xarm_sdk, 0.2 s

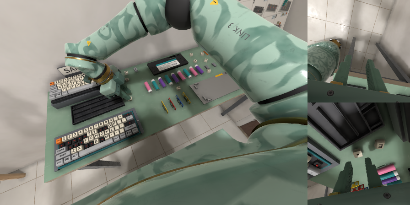R 469 -29 46, -13 -39 -91, 95 -32 0, 25. L 340 452 121, 0 0 -100, 100 1 0, 30. Base. Head -24 60. Camera 178 -26 440, 46 -20 -87, -40 -92 0
right.set_servo_cartesian([468.6, -29.4, 46.0, -179.9, 24.5, 71.3])
right.set_gripper_position(196)
left.set_servo_cartesian([340.0, 452.3, 120.9, 180.0, 0.0, 90.8])
left.set_gripper_position(232)
base.move(0.0, 0.0, 0.0)
head.move(-23.7, 60.1)

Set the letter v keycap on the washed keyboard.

right.set_servo_cartesian([468.8, -29.1, 41.7, -180.2, 26.1, 72.6])
left.set_servo_cartesian([340.1, 452.2, 120.8, 180.0, 0.1, 90.8])
base.move(-0.1, 0.0, 0.0)
